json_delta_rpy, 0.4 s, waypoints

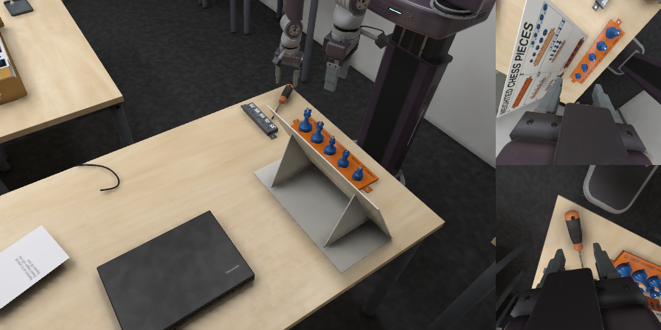R 344 -166 90, -1 0 -100, -57 82 1, 56. L 456 174 346, -1 1 -100, -91 -41 0, 59. Base. Camera 1100 761 942, -36 -56 -75, -85 53 0

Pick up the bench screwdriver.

{"right": {"position": {"x": -0.3, "y": -0.7, "z": -5.4}, "rotation": {"roll": -0.3, "pitch": -0.2, "yaw": 0.2}}, "left": {"position": {"x": 0.1, "y": 1.2, "z": -0.3}, "rotation": {"roll": -0.1, "pitch": 0.0, "yaw": 0.7}}, "base": {"forward": 0.0, "left": 0.7, "turn_left": 0.0}}
